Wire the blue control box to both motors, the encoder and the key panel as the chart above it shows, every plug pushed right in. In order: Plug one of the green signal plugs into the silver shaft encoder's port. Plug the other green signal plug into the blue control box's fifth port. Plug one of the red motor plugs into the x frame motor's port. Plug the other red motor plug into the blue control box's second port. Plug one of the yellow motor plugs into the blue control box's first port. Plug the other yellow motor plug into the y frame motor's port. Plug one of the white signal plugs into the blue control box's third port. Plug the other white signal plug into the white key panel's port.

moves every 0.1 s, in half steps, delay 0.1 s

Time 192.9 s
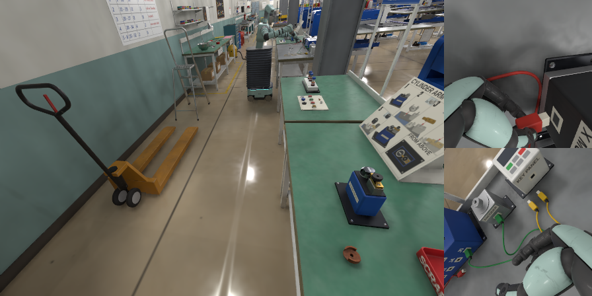C536 R743594990546525585542578455017t513519604i513560605m505537562e640583976 L821638999554504416508400500004t514473604i514450605m505462553e725607999

L507498499497510492500
hold
L497496500
hold
hold
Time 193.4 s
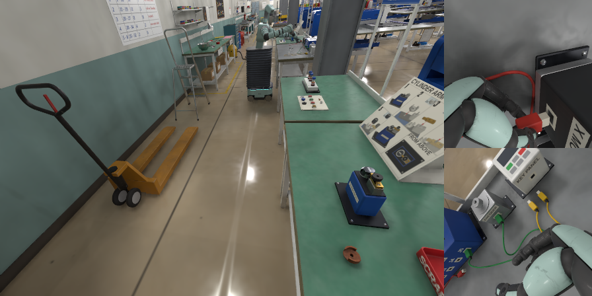C536 R743594990546525585542578454017t513519604i513560605m505537562e640583976 L823638999548500412502400501004t514473604i514450605m505462553e727606999

L500498503
L503498503
L504496499
L506496497
L507496499
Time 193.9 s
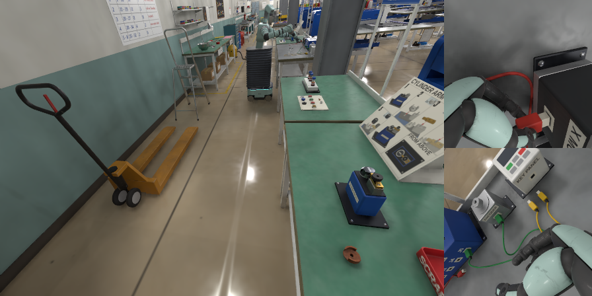C536 R743594990546525585542578454017t513519604i513560605m505537562e640583976 L824638999548500412502400501004t514473604i514450605m505462553e728606999

L507496499
hold
hold
hold
L504496499t504474488i504524488
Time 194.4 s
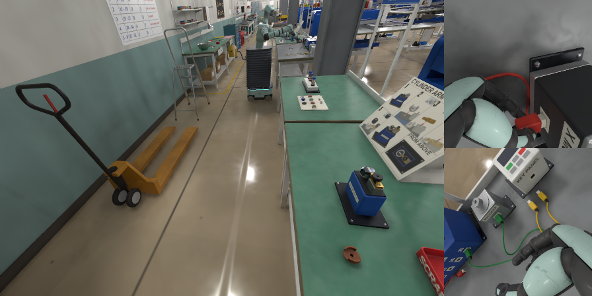C536 R743594990546525585542578454017t513519604i513560605m505537562e640583976 L825638999548500412502400501004t513472604i514450605m505462553e730605999

L508494497t505466482i506531482
L511494497
L511492497t506466482i507532481
L513492496
L514494494
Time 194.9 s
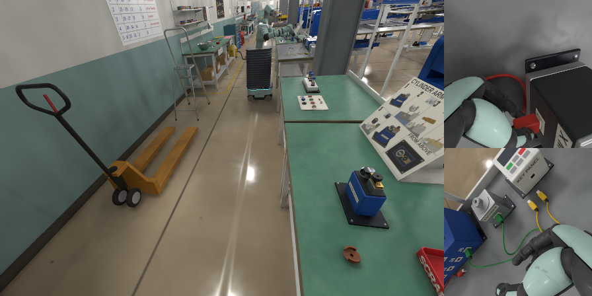C536 R742594990546525585542578454017t513519604i513560605m505537562e640583976 L827638999548500412503400501002t512471604i513449605m505462553e732604999

L511494494
hold
hold
hold
L499496499
L490498501t509467482
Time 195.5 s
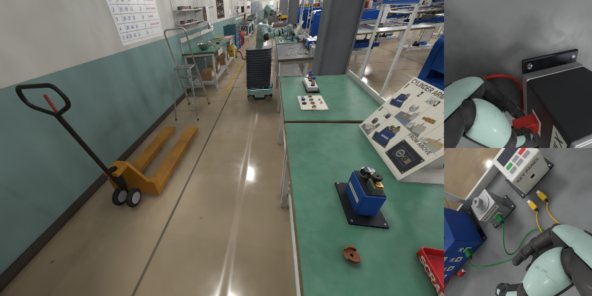C536 R742594990546525585542578454017t513519604i513560605m505537562e640583976 L828638999548500412503400501002t511471604i513449605m505462553e733602999

L490498501
hold
hold
Lt505473487i505525487
Lt501490497i501509497
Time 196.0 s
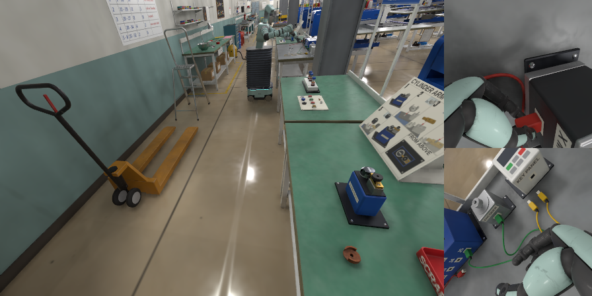C536 R743594990546525585542578454017t513519604i513560605m505537562e640583976 L827638999548500413502400501003t514471604i513450605m505462553e731604999

Lt500501500i500499500
L496496501t500501500i500499500
Lt500501500i500498500
Lt500502500i500498500
Lt500505500i500496500m500500501
Lt499505500i500496500m500499503
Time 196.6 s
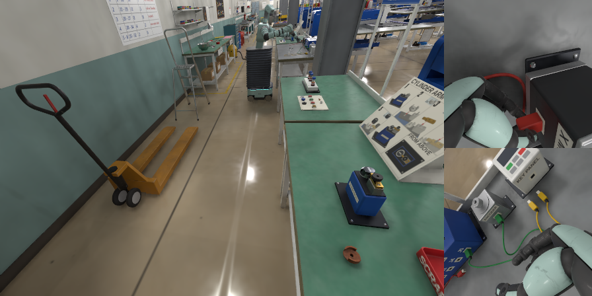C536 R743594990546525585542578455017t513519604i513560605m505537562e640583976 L826638999548500412502400501007t514474605i513447605m505462553e731604999

Lt499503500m500501506
Li499499500m500500505
L497496503i500499500
L496496513m500500502
L493496527m500500502
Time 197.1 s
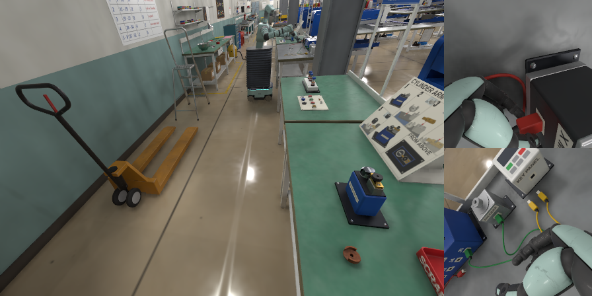C536 R743594990546525585542578455017t513519604i513560605m505537562e640583976 L826638999548500412502400501014t513479605i513442605m505462559e731604999

L486492534
L476484535m500500502
L458466528
L441452520
L432450514e436506561
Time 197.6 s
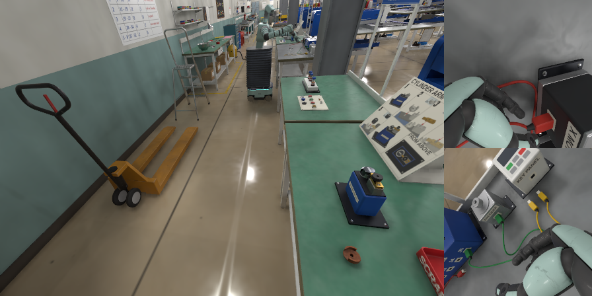C536 R743594990546525585542578455017t513519604i513560605m505537562e640583976 L820633999549500413502400501014t513479605i513442605m505463561e725604999

L435456511m500501501
L453470510
L473484504
L487494501
hold
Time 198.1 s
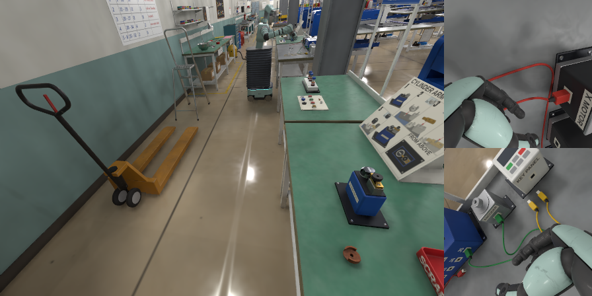C536 R743594990546525585542578455017t513519604i513560605m505537562e640583976 L808626999549500413502400501013t513479605i513442605m505464562e712604999

hold
hold
hold
B500493500
B500482500
B500470500
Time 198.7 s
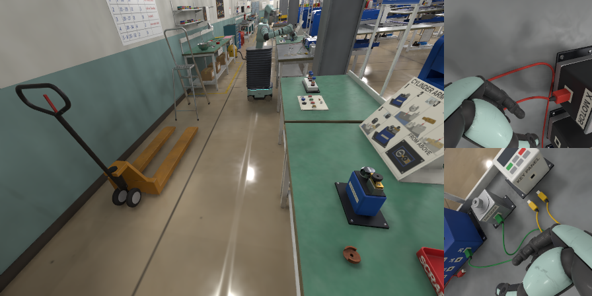C536 R743594990546525585542578454017t513519604i513560605m505537562e640583975 L807626999548500413502400502013t513479605i513442605m505464562e711604999

L496490487 B499458500
B499449500
B499443499
B500439499
B500437500
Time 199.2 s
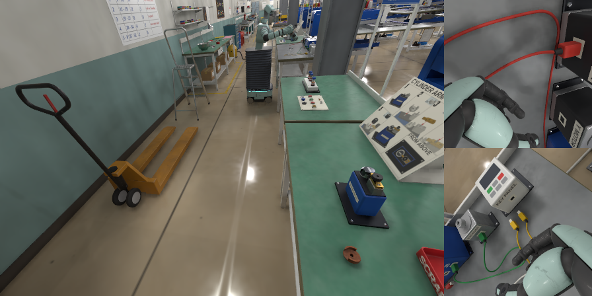C536 R737594965546524585542578455017t513519604i513560605m505537562e635583952 L802625999548500412502400501013t513479605i513442605m505464562e706604999

B499439500
B499444500
B500451500
B500460499
B499471499
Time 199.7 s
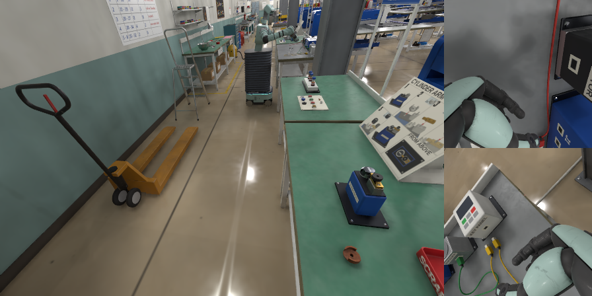C536 R730594934546524585542578455017t513519604i513560605m505537562e628583921 L795625999548500412502400501013t513479605i513442605m505464562e700604999

B500483500
hold
hold
hold
hold
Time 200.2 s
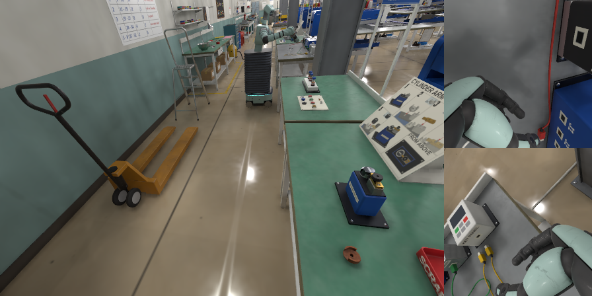C536 R729594927546525585542578454017t513519604i513560605m505537562e626583913 L794626999548500412502400501013t513479605i513442605m505464562e698604999

hold
hold
hold
hold
L499498499503502494500
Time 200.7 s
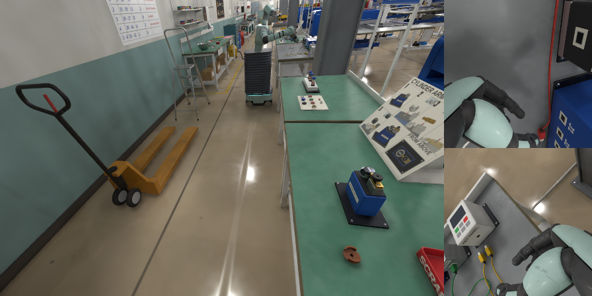C536 R729594926546525585542578454017t513519604i513560605m505537562e626583913 L794625999548500412502400501013t513479605i513442605m505464562e698604999

L500496492507504490500
L501496482514508483500
L503498475520512475500
L504498470524516467500
L506498466528518463500
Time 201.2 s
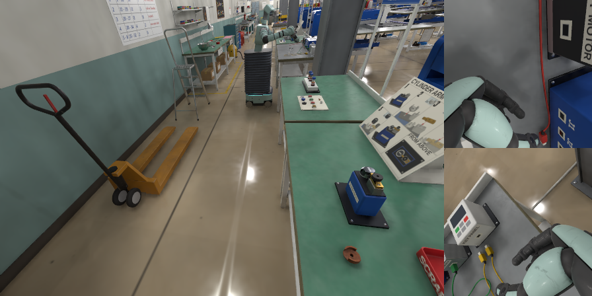C536 R729594927546525585542578454017t513519604i513560605m505537562e626583913 L794626999543503410489401491013t513479605i513442605m505464562e698604999

L504496465528518460500
L504496465528518460500
L506496463530518462500
L504496462530518462500
L503498463528518460500
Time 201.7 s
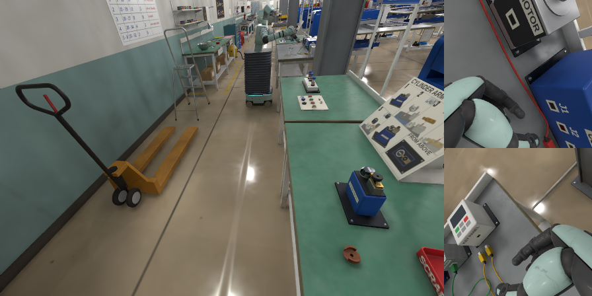C536 R729594927546525585542578454017t513519604i513560605m505537562e626583913 L796626999530516406452417471013t513479605i513442605m505464562e700605999

L504498465528518460500
L506496463527518462500
L504496462528518463500e510512484
L503496463530518462500
L503496463528518460500
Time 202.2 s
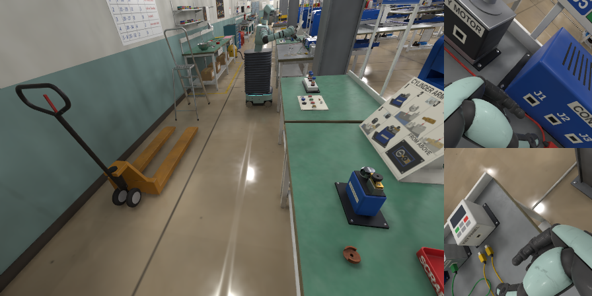C536 R729594927546525585542578454017t513519604i513560605m505537562e626583913 L798626999522533408421450463013t513479605i513442605m505464562e702607999

L504496462528518460500
L504496462528518460500
L503502463530518462500
L503508463530518462500
L503514463525518463500
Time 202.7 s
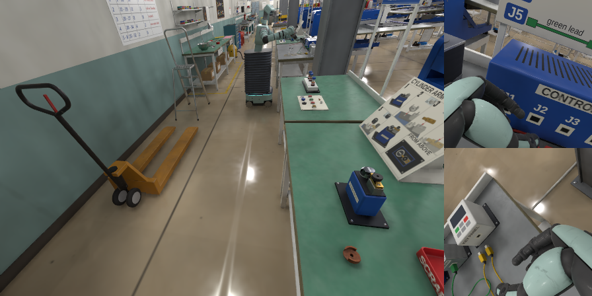C536 R729594927546525585542578454017t513519604i513560605m505537562e626583913 L799627999522550416405493471013t513479605i513442605m505464562e704609999

L501522467524516465500
L500526475520512472500
L499526482514508480500
L499520490508506489500
L500510497
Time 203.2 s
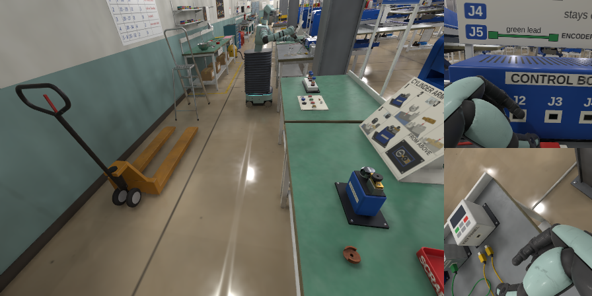C536 R729594926546525585542578454017t513519604i513560605m505537562e626583913 L800633999527560424404524485013t513479605i513442605m505464562e706614999

L499502501
hold
hold
hold
L499500496
L500502489
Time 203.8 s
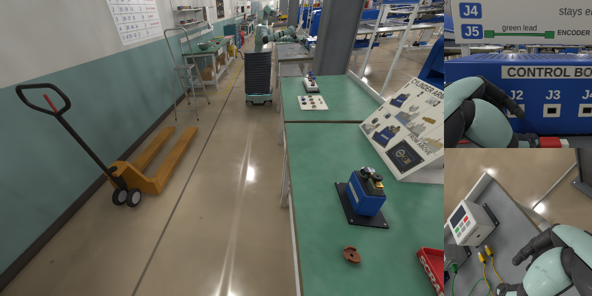C536 R729594926546525585542578454017t513519604i513560605m505537562e626583913 L800636999527561425405527487013t513479605i513442605m505464562e706614999

L503506480
L504510476500498500500
L504514470
L504518470
L504522479
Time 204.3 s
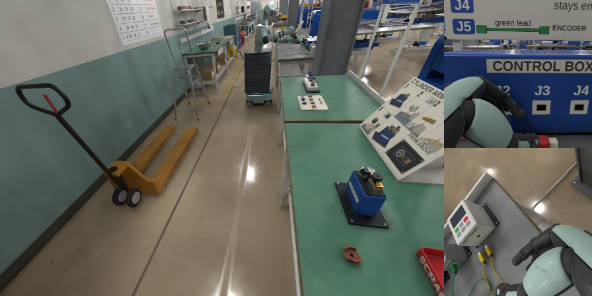C536 R729594926546525585542578454017t513519604i513560605m505537562e626583913 L802639999528560425405527487013t513479605i513442605m505464562e707618999

L503524489
L501524496
L500520500
L500514500
L499506501
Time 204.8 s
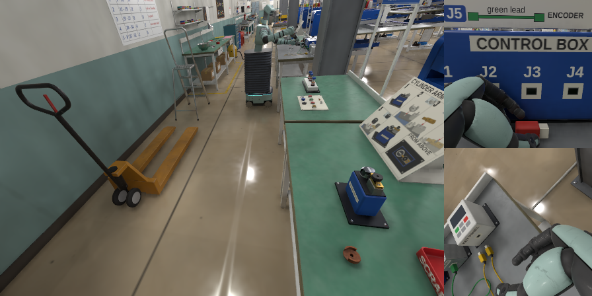C536 R729594926546525585542578454017t513519604i513560605m505537562e626583913 L803646999528561425405527487013t513479605i513442605m505464562e708621999

L500502503
Lt499501500
Lt498502500
Lt498498500i500502500
Lt498496500i500505500
hold
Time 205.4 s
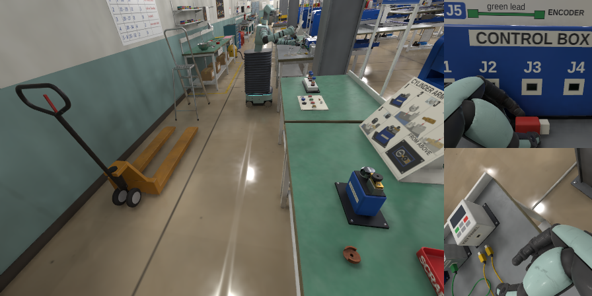C536 R729594926546525585542578454017t513519604i513560605m505537562e626583913 L803647999528560425405527487012t515477604i513443605m505464562e708621999

Lt498496500i500505500
Lt498496500i500505500
Lt498497499i500504499
Lt499491497i501510497m500500498
Lt500485494i503516494m500500497
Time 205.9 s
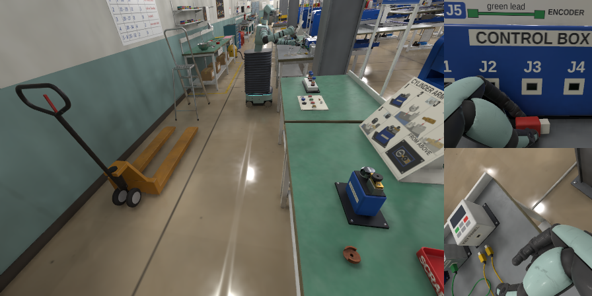C536 R729594926546525585542578454017t513519604i513560605m505537562e626583913 L803647999528561425405527486006t515474605i513447606m505464562e708621999

Lt500489496i502511496
Lt499494498i501506498m500500497
Lm500500497
hold
Lm500500497
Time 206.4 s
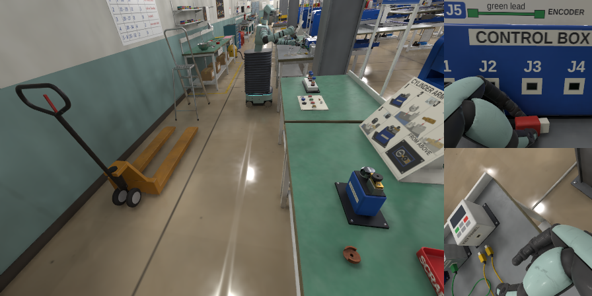C536 R729594926546525585542578454017t513519604i513560605m505537562e626583913 L803647999528561425405527486005t514473604i513448605m506463558e708621999

L496498501
L490498501500496500500
L486498503500492500500m500500498
L476496501499488499500t500493498i501507498e459548473
L470494501500486497500t500491497i501509497m500499498e436574442
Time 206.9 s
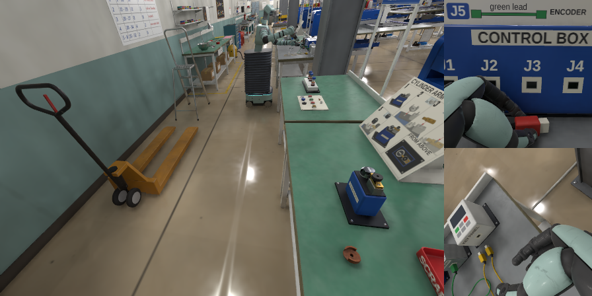C536 R729594926546525585542578454017t513519604i513560605m505537562e626583913 L801647999531561427405527483005t514473604i513448605m506463555e705624999

L476492504500488497500t501490497i501510497e431580408
L482498507500490500500t501491497i501508497e441564395
L489504506t500497499i500503499e465534428
L496502504t500501500i500499500m500501501
L500496506t500502500i501498500
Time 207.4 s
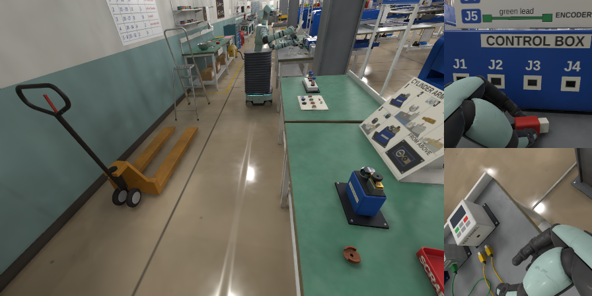C536 R729594926546524585542578455017t513519604i513560605m505537562e626583913 L797646999537560429407528475005t514473604i513448605m506462553e691640999

Lt500502500i500498500
Lt500502500i500497500
Lt500503500i500497500
hold
Lt500503500i500498500m500500503
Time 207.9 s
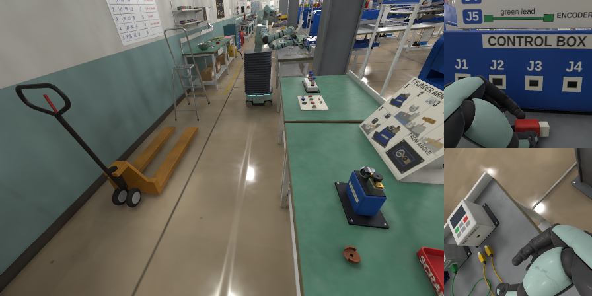C536 R729594926546524585542578454017t513519604i513560605m505537562e626583913 L797646999537560430407528475011t514477604i513444605m506463554e691640999

L501498501500504503500t499502500m500500505
L501498501501506504500m500500505
L501494501503510508500m500500505
L501494501506514514500e534472537
L501496501507516516500i500499500e545458548
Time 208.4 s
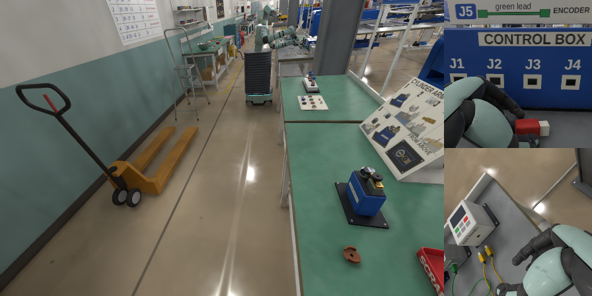C536 R729594926546525585542578454017t513519604i513560605m505537562e626583913 L797647999532563429405524479013t513479604i513442605m506464560e693638999

L503496503507518518500m500500501e551448551
L503496503508520520500e554442545
L503496503508520520500m500500501e551440537
L501496504507518518500
L501496504506516514500e535458513
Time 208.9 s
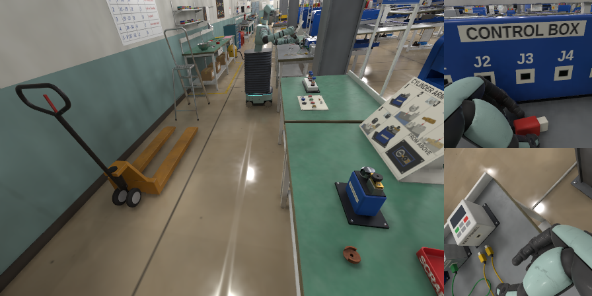C536 R729594926546525585542578454017t513519604i513560605m505537562e626583913 L797647999506572431400507499014t513479604i513441605m506464562e706624999

L500496503504510510500
L500496503503506506500
hold
hold
hold
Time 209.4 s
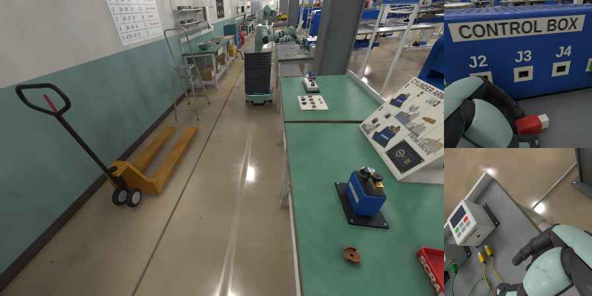C536 R729594926546525585542578454017t513519604i513560605m505537562e626583913 L797647999496574433400500506014t513479604i513441605m506464562e711618999

L499496501501500501500
L496498501t500499500i500501500
Lt500497500i500503500
hold
L499496501t500497500i500503500
Lt500497500i500503500
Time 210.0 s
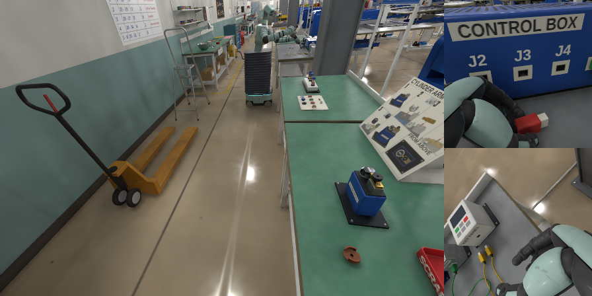C536 R729594926546525585542578454017t513519604i513560605m505537562e626583913 L797647999496574433400500506011t513477604i513443605m506464562e711618999

Li500503500
Lt500497500i500503500
Li500504500
Lt500497500
Lt500501500i499500500
Lt500495498i501505498m500500499
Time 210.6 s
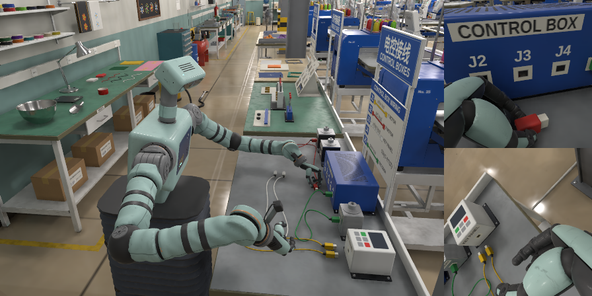C525 R539649433541525588545578457017t513519604i513560605m505537562e438638413 L599701577500574433400500500006t513474604i513447605m506464562e509672639

Lt501488496i502512496m500500497
Lt501484494i503516494
Lt501485495m500500497
Lt501485495m500500497
hold
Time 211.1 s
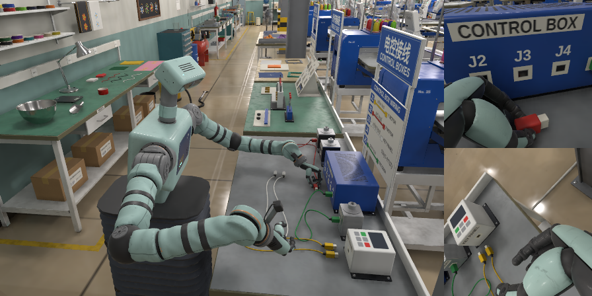C525 R539649433541525588545578457017t513519604i513560605m505537562e438638413 L599701577500574433400500500003t513472603i514449605m506464559e509672639

Lt502485495m500500497
L499494501
L499484501
L494468502m500500498
L478446506499498501500
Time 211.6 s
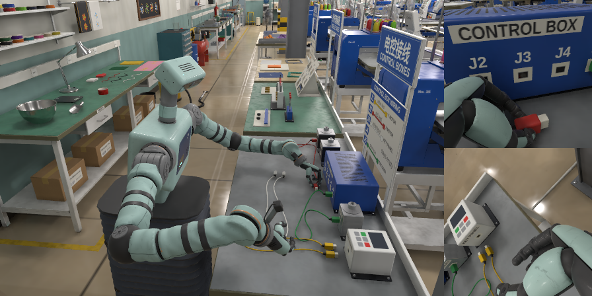C525 R539649433541525588545578457017t513519604i513560605m505537562e438638413 L599701577500574433400500500003t513472604i514449605m506464556e510672640

L461428508497496505500
L447426512491492511500m500499498e481486538
L441436518485486516500e474494537
L455460518480480523500e476502524
L475484517477476528500
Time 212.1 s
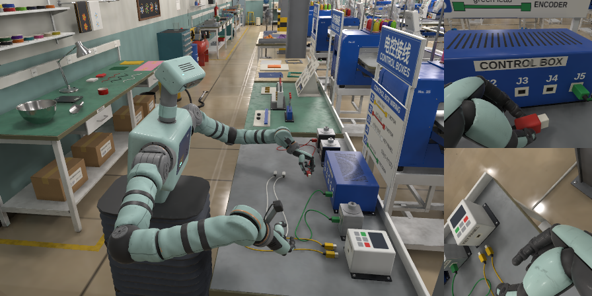C525 R539649433541524588545578457017t513519604i513560605m505537562e438638413 L589684579500570429401492493003t513472604i514449605m506463553e505668649

L492498512474474531500
L504502510472474532500
L508502512474474531500
L508500512475474532500
L508500512474474531500
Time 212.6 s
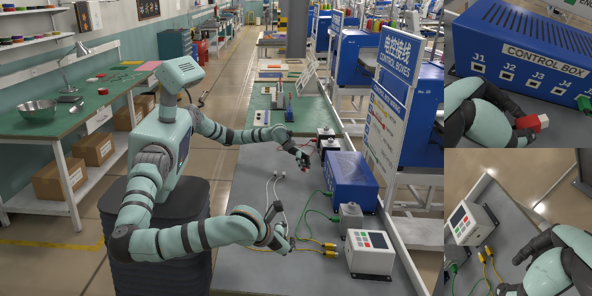C525 R540649433541525588545578457017t513519604i513560605m505537562e438638413 L587682582502551414411461475004t513472604i514449605m506463553e502671650

L508502512475474530500
L506502510475472530500
L508502509475472530500e503516482
L506500510475474530500e503514482
L506500510474474531500
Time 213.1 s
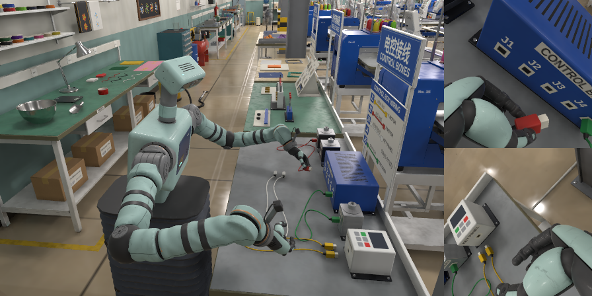C525 R539649433541525588545578457017t513519604i513560605m505537562e438638413 L590683584513531406435431468004t513472604i514449605m506463553e502674646

L506500510474472531500
L505502509475472530500t503485495
L507504507475474530500
L508506509474474531500
L512512508475472532500
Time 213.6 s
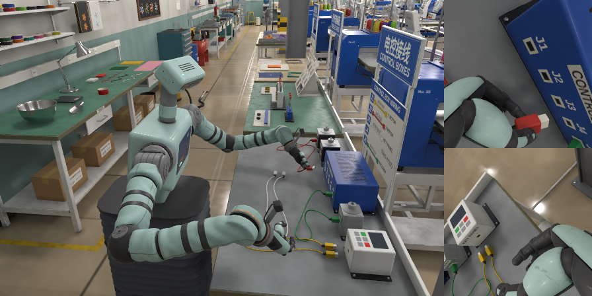C525 R539649433541525588545578457017t513519604i513560605m505537562e438638413 L593683586529515405463411474004t513472604i514449605m506463553e502677643

L518518508475472530500
L522524504477476528500e511512467
L527528503480478526500
L525524502485482519500
L523516501489488512500
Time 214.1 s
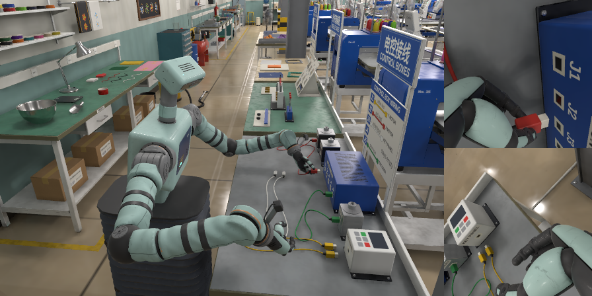C525 R539649433541525588545578457017t513519604i513560605m505537562e438638413 L598688588548505412495400492004t514472604i514449605m506463553e505679636

L517510501495494507500
L508504501
hold
hold
L499496501
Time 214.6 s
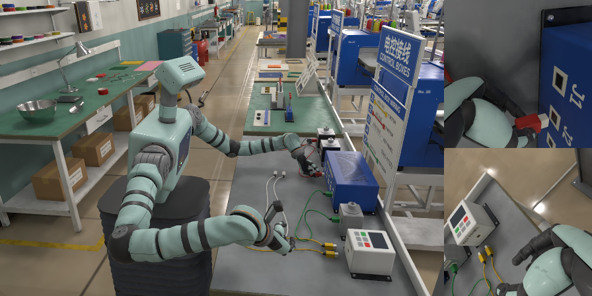C525 R539649433541525588545578457017t513519604i513560605m505537562e438638413 L604692588554503416504400498004t514472604i514449605m506463553e507678633

hold
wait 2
L503498500500496500500
L509498498499494501500
hold
hold
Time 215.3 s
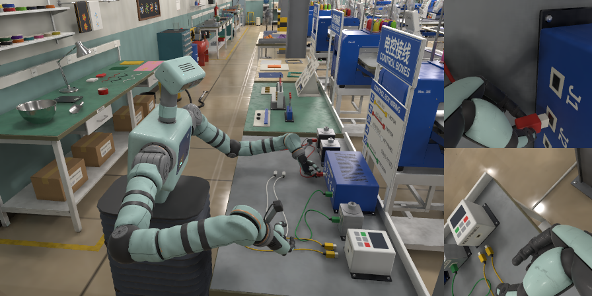C525 R539649433541525588545578457017t513519604i513560605m505537562e438638413 L605692588556503417504400499004t514472604i514449605m506463553e508678632

hold
L500496500
L501496499
L504496499
L507498499
L507498499
